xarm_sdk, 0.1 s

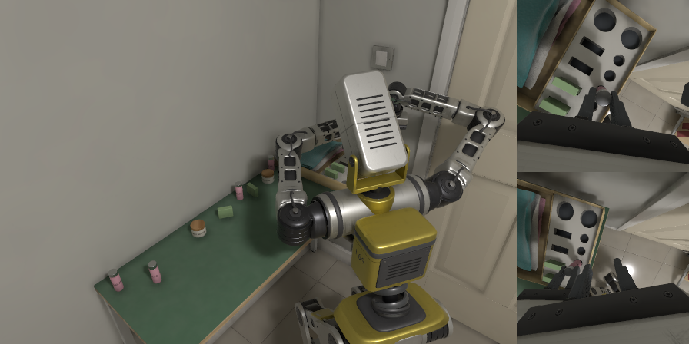R 420 -280 182, 16 -8 -98, -46 -89 -1, 40. L 450 -186 103, 27 -22 -94, -63 -78 0, 25. Base. Camera -637 465 886, 81 -18 -56, -26 -96 -6
right.set_servo_cartesian([419.8, -279.5, 181.7, -179.7, -10.1, -27.3])
right.set_gripper_position(306)
left.set_servo_cartesian([449.9, -186.2, 103.2, -180.0, -20.1, -38.9])
left.set_gripper_position(192)
base.move(0.0, 0.0, 0.0)

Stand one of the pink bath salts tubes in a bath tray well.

left.set_servo_cartesian([449.9, -186.2, 99.2, -179.9, -20.1, -38.9])
left.set_gripper_position(150)
